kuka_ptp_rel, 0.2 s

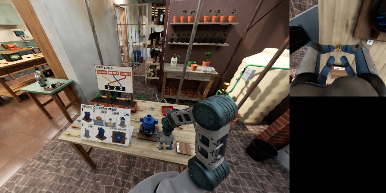R joints 81 -89 10 141 0 30 74, 334 -129 62, -1 0 -100, 40 -92 -1, 34, tips 0 -27 157, 26 0 157, 0 26 158, -27 0 157. Torso joints 572. Base. Camera 24 134 781, 77 -27 -58, -33 -94 0

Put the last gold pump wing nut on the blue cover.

PTP_REL {A1 -0.53, A2 0.35, A3 2.70, A4 0.42, A5 0.16, A6 -3.15, A7 0.12}
GRIP(34.2)
